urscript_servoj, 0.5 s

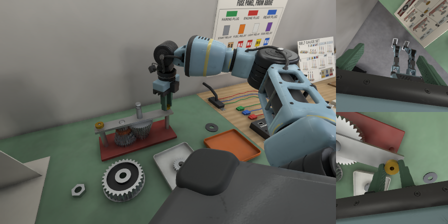R joints 138 73 -112 92 -84 91 -165, 477 -501 139, 0 -1 -100, 4 -100 1, 27. L joints 5 144 44 95 141 -94 37, 425 261 398, 0 0 -100, 0 -100 0, 110. Torso joints 427. Base. Head -54 36. Camera 155 -71 493, 48 -65 -58, -81 -59 0
servoj([2.4081, 1.2809, -1.9496, 1.6057, -1.4625, 1.5813, -2.8813]) # right
rq_move(193) # right
servoj([0.0870, 2.5157, 0.7608, 1.6526, 2.4581, -1.6485, 0.6513]) # left
rq_move(0) # left
set_torso([0.427])
set_base([0.000, 0.000, 0.0000])
set_head([-0.9372, 0.6236])

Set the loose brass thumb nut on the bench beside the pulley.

servoj([2.4278, 1.2777, -1.9346, 1.6066, -1.4551, 1.6155, -2.8694]) # right
rq_move(255) # right
set_base([0.000, 0.000, -0.0001])
set_head([-0.9356, 0.6238])
